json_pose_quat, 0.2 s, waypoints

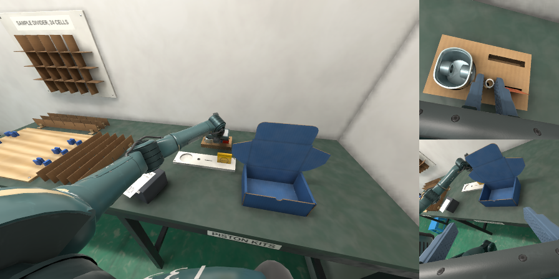R 280 -314 329, 54 67 -52, 56 -74 -37, 110. L 718 220 40, 56 11 -82, 19 -98 0, 19. Base. Head 22 36. Camera 111 33 497, 76 30 -58, 37 -93 0
{"right": {"position": [0.280, -0.314, 0.329], "rotation": [0.305, -0.849, -0.192, -0.385], "gripper": 0.110}, "left": {"position": [0.718, 0.220, 0.040], "rotation": [0.030, -0.949, -0.090, -0.300], "gripper": 0.019}, "base": [0.000, 0.000, 0.000], "head": [0.380, 0.620]}

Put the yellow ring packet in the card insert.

{"left": {"position": [0.718, 0.220, 0.049]}}
